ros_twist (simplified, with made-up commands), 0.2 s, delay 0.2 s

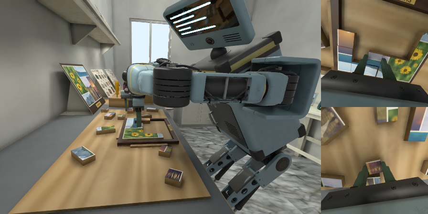R 545 -283 34, 0 0 -100, 100 9 0, 38. L 488 -6 45, -2 0 -100, 0 100 0, 39. Base. Camera 488 651 291, -15 -96 -25, -99 14 4

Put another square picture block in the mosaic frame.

right_twist: {linear: {x: -0.001, y: 0.000, z: 0.015}, angular: {x: 0.00, y: 0.00, z: 0.00}}
right_gripper: {position: 0.030}
left_twist: {linear: {x: 0.000, y: 0.000, z: 0.015}, angular: {x: 0.00, y: 0.00, z: 0.00}}
left_gripper: {position: 0.054}
cmd_vel: {linear: {x: 0.000, y: 0.000}, angular: {z: 0.00}}
